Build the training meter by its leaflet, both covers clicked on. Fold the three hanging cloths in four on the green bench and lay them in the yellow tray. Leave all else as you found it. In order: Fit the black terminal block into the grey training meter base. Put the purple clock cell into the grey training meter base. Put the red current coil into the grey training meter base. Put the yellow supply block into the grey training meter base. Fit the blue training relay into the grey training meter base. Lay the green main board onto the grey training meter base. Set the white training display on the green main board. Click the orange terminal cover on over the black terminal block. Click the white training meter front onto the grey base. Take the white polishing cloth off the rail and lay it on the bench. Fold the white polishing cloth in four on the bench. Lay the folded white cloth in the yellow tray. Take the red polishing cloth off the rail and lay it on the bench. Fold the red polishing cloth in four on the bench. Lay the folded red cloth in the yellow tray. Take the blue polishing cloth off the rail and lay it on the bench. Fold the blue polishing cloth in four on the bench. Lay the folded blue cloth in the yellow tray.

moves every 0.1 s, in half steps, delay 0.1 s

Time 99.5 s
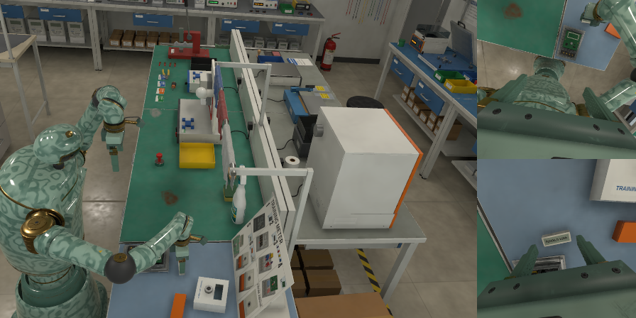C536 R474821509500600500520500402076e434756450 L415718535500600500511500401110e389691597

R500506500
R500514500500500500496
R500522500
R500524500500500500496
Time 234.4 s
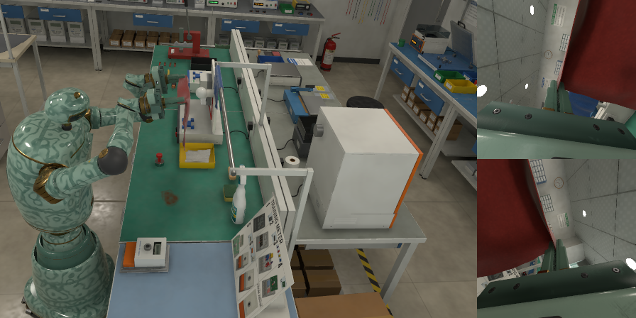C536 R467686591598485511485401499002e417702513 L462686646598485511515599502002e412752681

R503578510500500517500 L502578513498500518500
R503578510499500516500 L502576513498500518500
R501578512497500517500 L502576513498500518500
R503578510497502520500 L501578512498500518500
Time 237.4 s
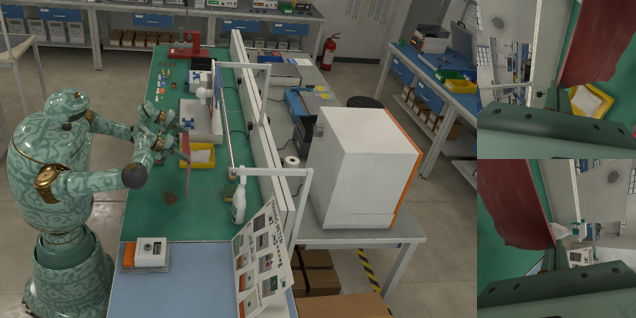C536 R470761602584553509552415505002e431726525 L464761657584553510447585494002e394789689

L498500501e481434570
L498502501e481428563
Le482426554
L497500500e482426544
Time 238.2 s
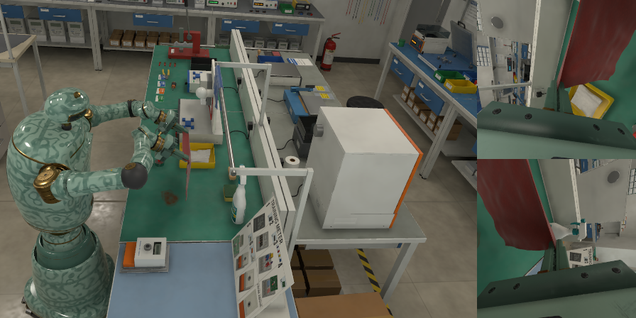C536 R470761602585553509552415505002e431726525 L464761657584553510447585494002e387763710

hold
hold
hold
R494508499500500503500 L494508499498500501500
R492518499499500506500 L489518498498500504500
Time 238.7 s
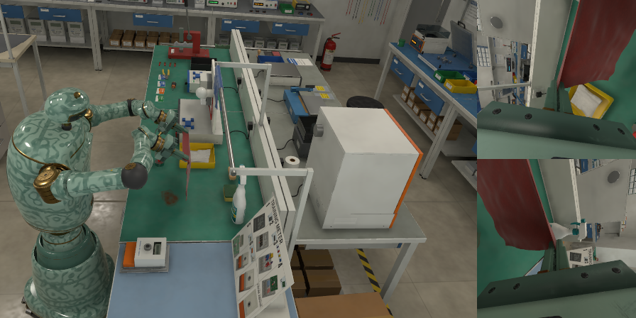C536 R470761602584553509553415506002e431726525 L464761657584553509447584494002e387763710

R486530498497500507500 L484528499500500507500
R484536499499500508500 L484536499500500510500
R490540500500500510500 L490540500498500511500
R500540500499500513500 L500540500498500511500
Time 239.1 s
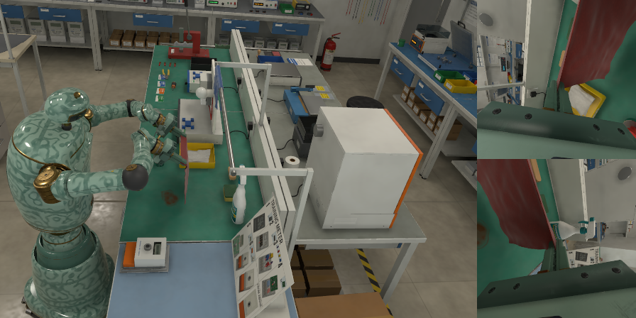C536 R468767602581557509557418506002e431728525 L462767657581558509443582494002e386764711

R512538499499500513500 L510538500499500513500
R520536501498500511500 L518536502499500513500
R524534503498500511500 L524534503498500511500
R524532503500500510500 L524534503499500508500
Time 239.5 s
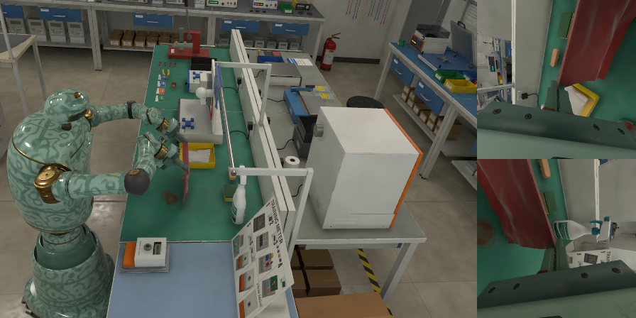C536 R471776602576564508564423507002e432733525 L465776657576565508436576493002e386766710

R525530504 L526530501499500506500
R527528503500498503500 L527528503
R528526502 L527528503501500502500
R528526502 L528528502
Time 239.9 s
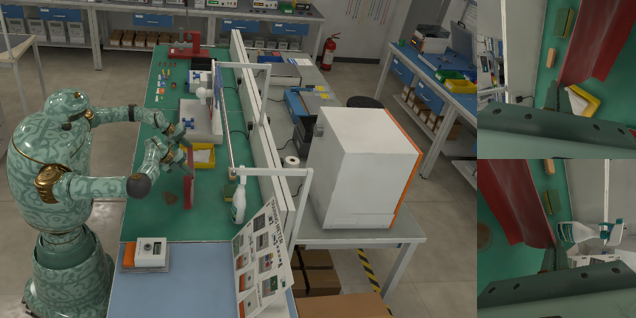C536 R476782603573568508567426508002e433738526 L470782658573568508433574492002e388769708

R530528504501500502500 L528526502
R530528504 L530528504498500501500
R530526504 L528528505
R528528502500500500500 L528526505500500503500
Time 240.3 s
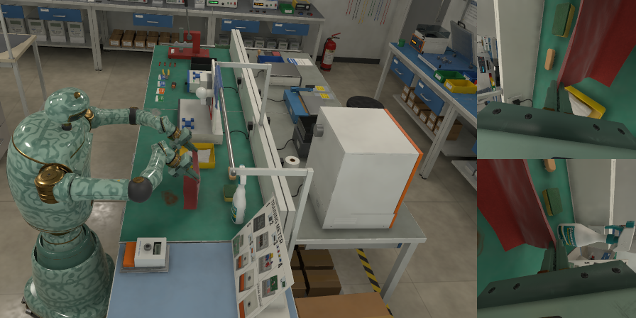C536 R483789603573568508568427508002e434743527 L477789658573568508432573493002e389772705

R528528502500500503500 L528526502
R528528505 L528528502
R528526505 L528528502
R528526502 L527528503
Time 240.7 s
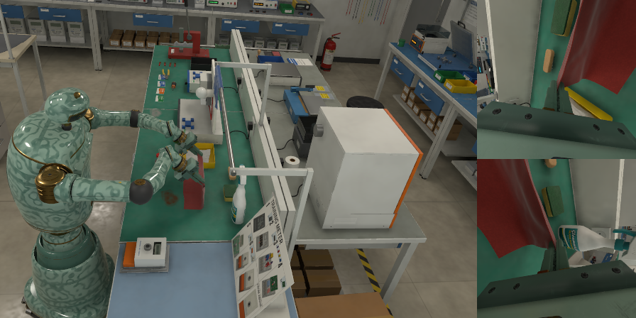C536 R489795604571569508569428508002e434747529 L483795659572569508431572493002e391775702

R528526502 L528526502501500502500
R530528504501500502500 L528526502500500503500
R530526504 L528526502
R528526502 L528528505
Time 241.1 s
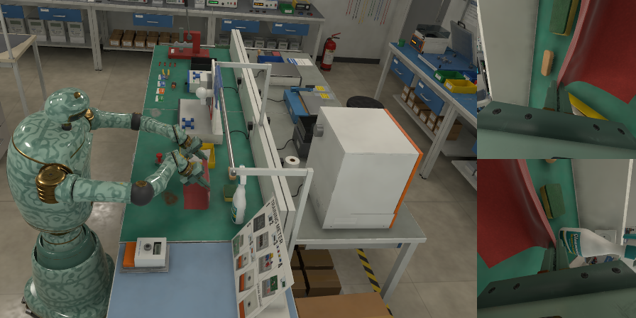C536 R496801605571570508570429508002e434752532 L489801660571570508430571492002e393777699

R527528503500500500500 L528528505500500500500
R522526504 L522526504
R501522502501500502500e499504506 L500520500
R476514497 L476514497
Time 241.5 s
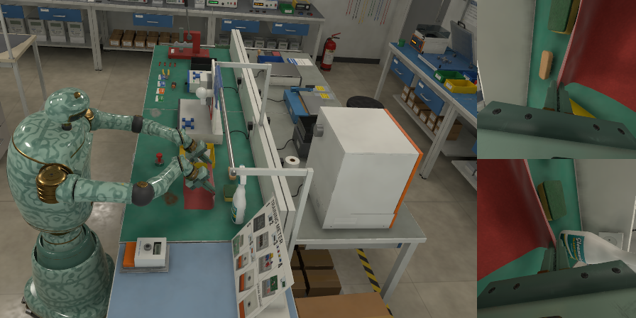C536 R500808605570571508570429508002e433755536 L494807660571570508430571492002e395779696

R461506493500500500500 L460508496
R457506494 L457508494500500503500
R459510495 L459510495
R462514495 L462514495
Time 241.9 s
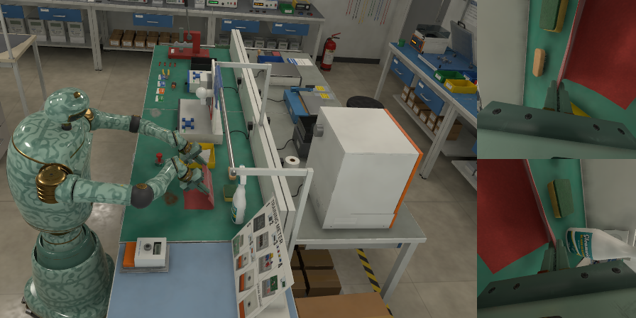C536 R493809605570571508570429508002e433755533 L487809659570571508430571492002e391780699

R462518495 L460516496
R463520497 L462518495
R470516496 L470516496
R480510497 L480512497
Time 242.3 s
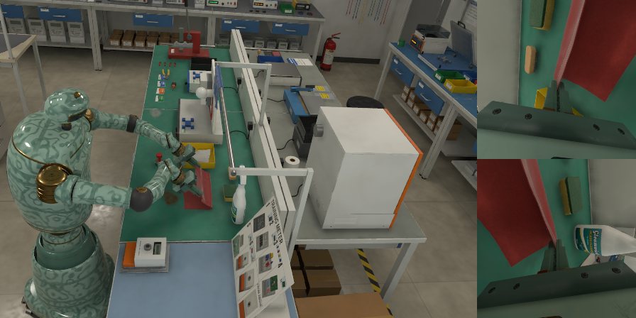C536 R486813604571570508570429508002e433757530 L480813659570571508430571492002e387782702

R489504498 L490504500
hold
hold
hold
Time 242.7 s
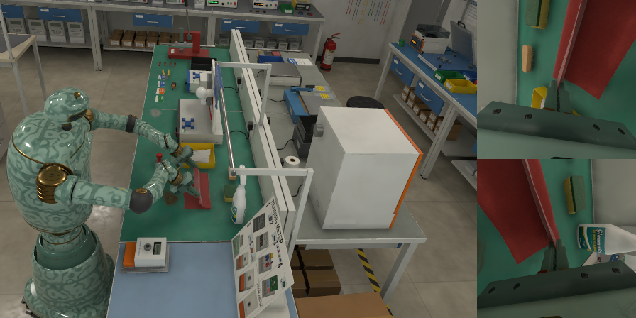C536 R484814603570571508570429508002e433758529 L478814659570571508430571492002e385783703

hold
hold
R496504498 L493504497
R489510495 L489510495
R484516494 L487514495
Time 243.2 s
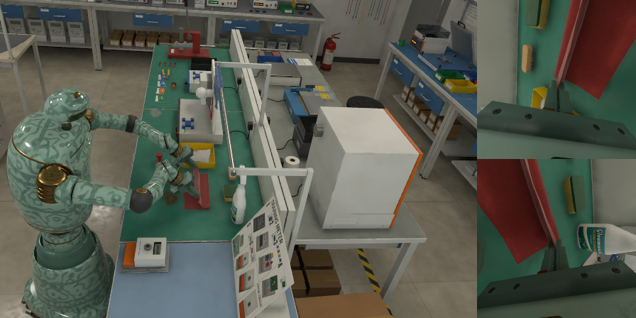C536 R484814603570571508570429508002e433758529 L478814658570571508430571492002e385783703

R480520492 L485516493
R478522493 L483520493
R478522493 L483520493
R478522493 L484520494
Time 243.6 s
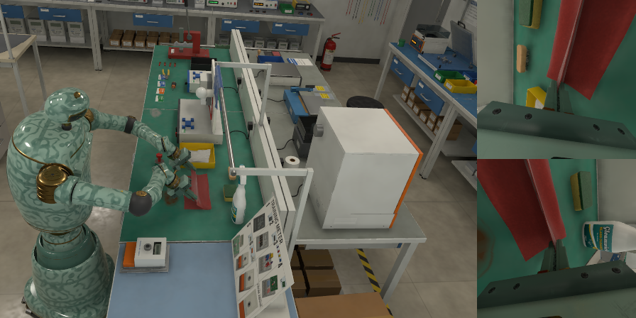C536 R480818602570571508570429508002e432761528 L475818657570571508430570492002e383785703

R478524493 L482520496
R479524495 L482522496
R481522494498500501500e500506500 L484520494
R484518494 L487516495
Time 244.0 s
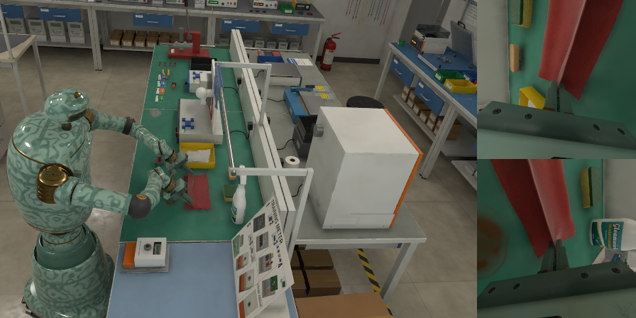C536 R475824601570570508570429508002e432764527 L471823656570571508430571492002e380788703

R489510498 L492510499
R494504499 L496504501
R497502500 L497502500
hold
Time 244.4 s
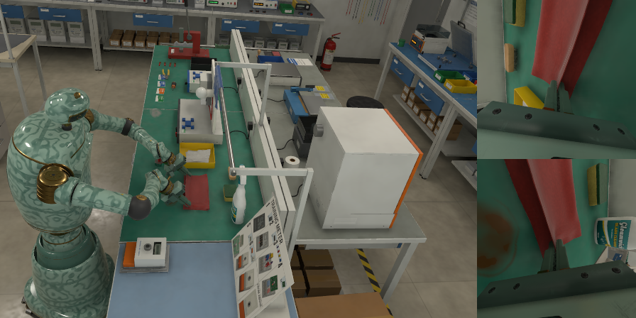C536 R473826600570571508570429508002e432765527 L469825656570571508430571492002e380788703

hold
R500494500 L500494500
R500490500500500500516 L498490501500500500516
R499492498 L498490501
